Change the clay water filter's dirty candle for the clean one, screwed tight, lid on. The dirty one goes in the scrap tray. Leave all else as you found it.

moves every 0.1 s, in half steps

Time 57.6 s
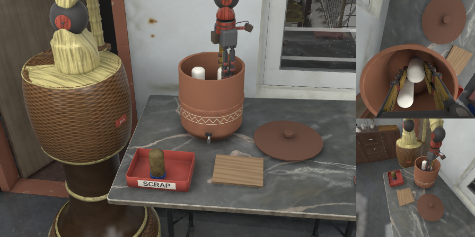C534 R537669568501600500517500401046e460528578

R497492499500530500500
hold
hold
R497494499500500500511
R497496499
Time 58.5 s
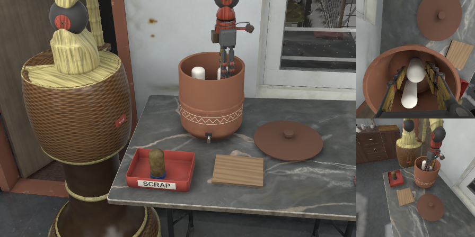C534 R537669568500600500512500401057e460528578

hold
hold
R496498501502454499500
R496498501502408499500
R497496499500384500500
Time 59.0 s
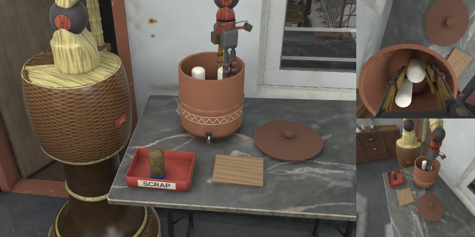C534 R537670569501600500541500409057e460529578

R497496499500382500500
R497496499500382500500
R496496498502382499500
R496496498502382499500
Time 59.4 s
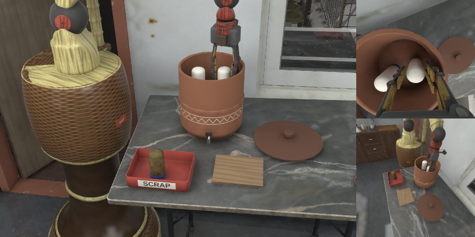C534 R537669569500600500595500469057e460528578

R497496499500384500500
R497496499500384500500
R497496499500382500500
R497498499500382500500
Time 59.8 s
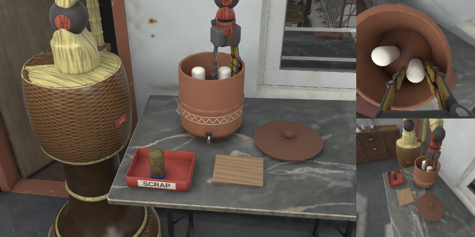C534 R537669568500600500587500549057e460529578

R497496499500382500500
R497496499502384499500
R497496499502384499500
R496496498500382500500
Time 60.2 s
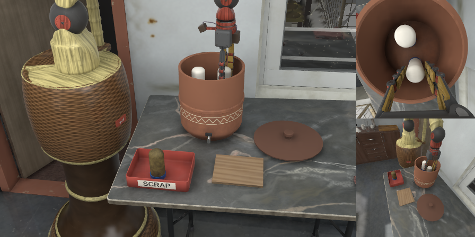C534 R537669569500600500523500597057e460529578

R497496499500382500500
R497496499500382500500
R497498499502384499500
R497496499502384499500
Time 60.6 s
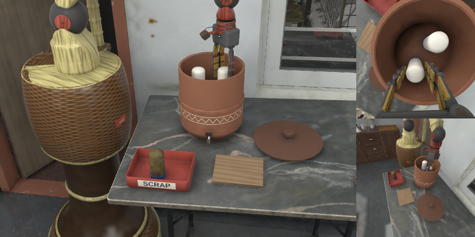C534 R537669569500600500444500583057e460529578

R497496499500382500500
R497496499499382498500
R497498499502382499500
R497496499502384499500
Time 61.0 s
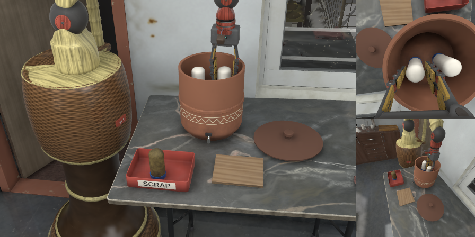C534 R537669569500600500401500514057e460529578

R497496499500384500500
R497496499500382500500
R497496499502382499460
R497496499502384499460
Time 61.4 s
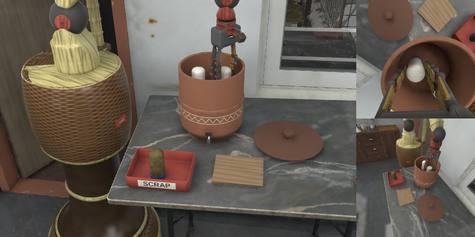C534 R537669569500600500417500445057e460529578

R496496498502390499460
R496498498500428500500
R497498499500470500460
R496498501500494500460
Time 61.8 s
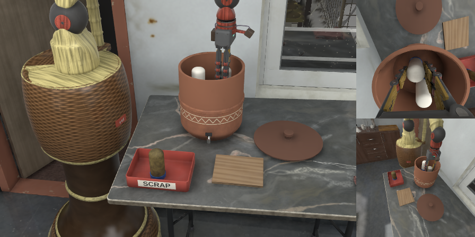C534 R537669568500600500465500406046e460529578

R496498501500508500490
R496498501500548500490
R496498501500590500490
R496498501500614500500
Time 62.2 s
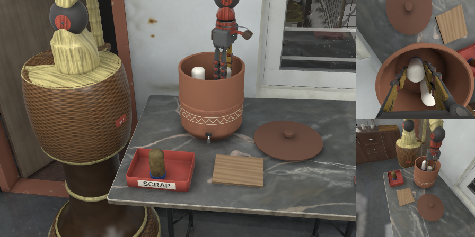C534 R537669568500600500438500421046e460529578

R497498499498618501500
R497498499498620501500
R496498501498620501500
R496498501498618501500
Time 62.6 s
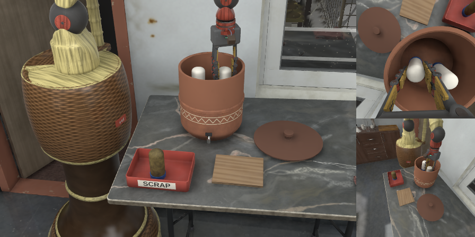C534 R537669568501600500400501493046e460529578

R496498501498618501500
R496498501501618502500
R494498499501618502500
R494498499501618502500
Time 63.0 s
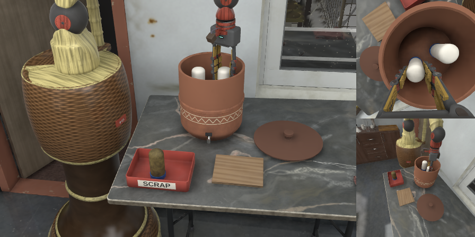C534 R537669568501600500428501569046e460529578

R496498501501618502500
R496498501501618502500
R496498501501618502500
R496498501501618502500
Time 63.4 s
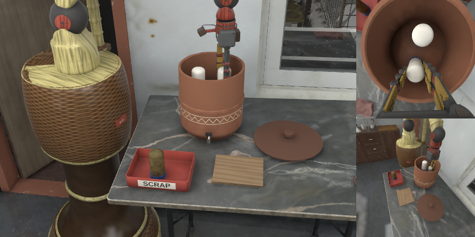C534 R537669568501600500503500600046e460529578

R496498501501618502500
R496498501500620500500
R496498501500620500500
R496498501500618500500
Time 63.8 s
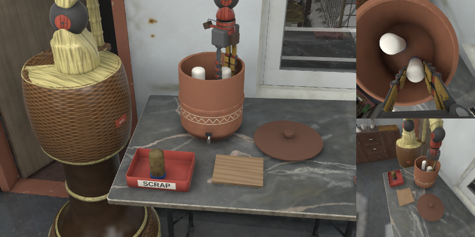C534 R537669568501600500576500565046e460529578

R496498501500618500500
R496498501500618500500
R496498501500618500500
R496498501500618500500
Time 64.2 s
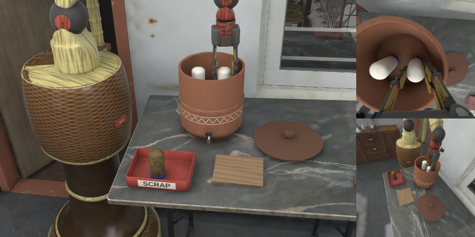C534 R537670568501600500599499487046e460529578

R496498501500620500500
R496498501501620502500
R496498501501618502511
R496498501500618500500
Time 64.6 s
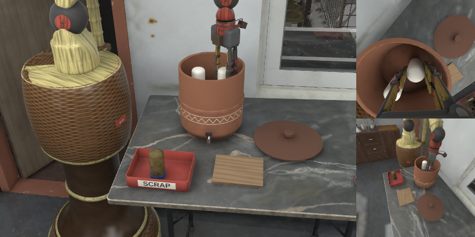C534 R537670568501600500557499418046e460529578

R496498501501610502500
R497498499501572502500
R497498499500530500500
hold
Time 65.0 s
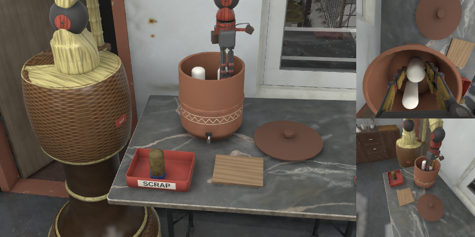C534 R537670568500600500507500400057e460529578

hold
R497496499
hold
hold
R497496499500454500500
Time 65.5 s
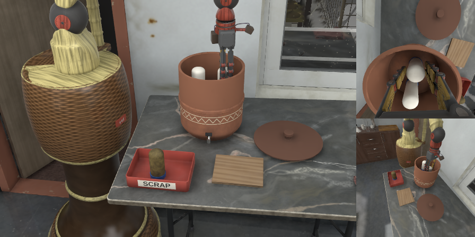C534 R537670568501600500507500400057e460529578

R497496499500408500500
R497496499500382500500
R497496499500382500500
R497496499502382499500
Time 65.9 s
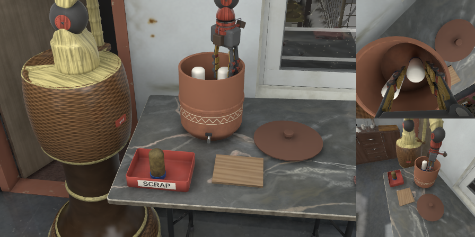C534 R537670568500600500572500430057e460529578

R497496499502382499500
R496498498500382500500
R496498498500382500500
R497498499500382500500
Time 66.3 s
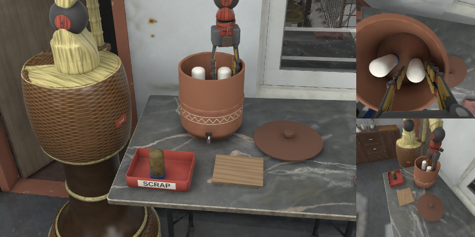C534 R537670568500600500600500506057e460529578

R497496499500382500500
R497496499500382500500
R497496499502382499500
R497496499502382499500
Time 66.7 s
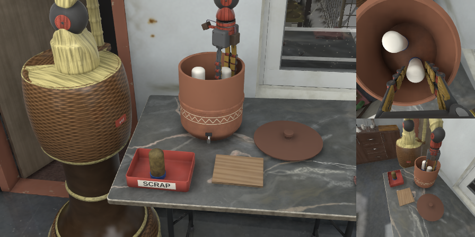C534 R537670568501600500554499584057e460529578

R497496499500382500500
R497496499500382500500
R497498499500382500500
R497498499500382500500
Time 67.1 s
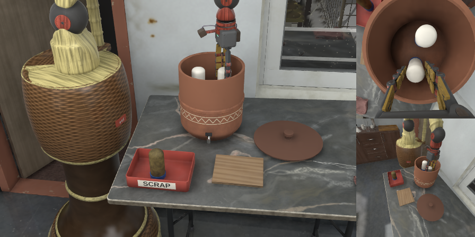C534 R537670568500600500474500596057e460529578

R497496499500382500500
R497496499502382499500
R497496499502382499500
R494496499500382500500
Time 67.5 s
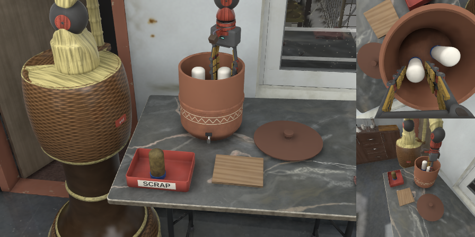C534 R537670568500600500416500554057e460529578

R497496499500382500500
R497496499502382499500
R497498499502382499500
R497496499502382499500
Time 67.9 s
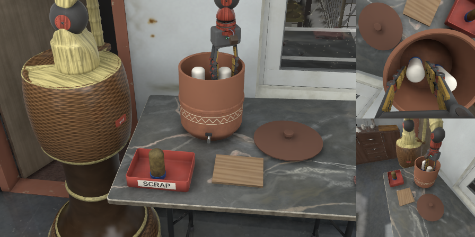C534 R537670568500600500407500464057e460529578

R497496499500382500460
R497496499499384498460
R497498499502390499460
R497496499502428499500
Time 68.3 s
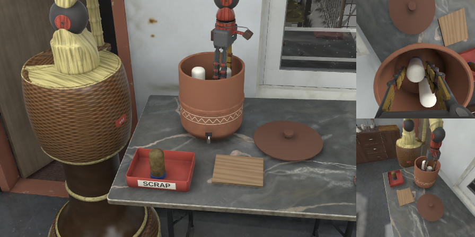C534 R537670569500600500452500412057e460529578

R497496499500468500500
R497496499500494500460
R496496501500510500460
R497496499500550500490
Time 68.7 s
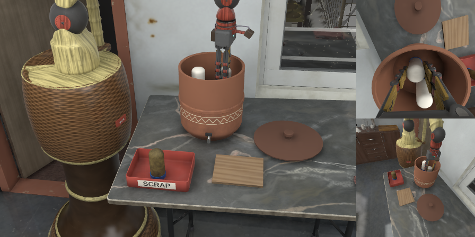C534 R537670568500600500460500408046e460529578

R497498499500590500490
R497498499500614500490
R496498498500618500500
R496498498500618500500
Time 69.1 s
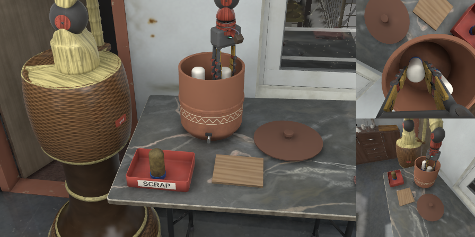C534 R537670568500600500407500463046e460529578

R494498499498618501500
R494498499498618501500
R494498499498618501500
R494498499498618501500
